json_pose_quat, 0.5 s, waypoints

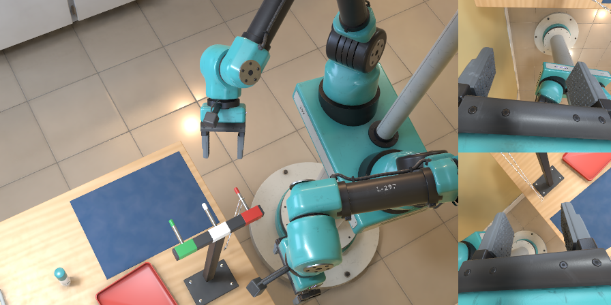R 516 52 358, 20 72 -66, 92 -37 -13, 63. L 482 357 401, 0 0 -100, 0 -100 0, 94. Camera 788 542 1525, -22 -37 -90, -94 33 9
{"right": {"position": [0.516, 0.052, 0.358], "rotation": [0.275, -0.771, -0.488, -0.305], "gripper": 0.063}, "left": {"position": [0.482, 0.357, 0.401], "rotation": [0.000, -1.000, 0.000, 0.000], "gripper": 0.094}}

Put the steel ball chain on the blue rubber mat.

{"right": {"position": [0.508, 0.107, 0.345], "rotation": [0.331, -0.648, -0.582, -0.363], "gripper": 0.060}}
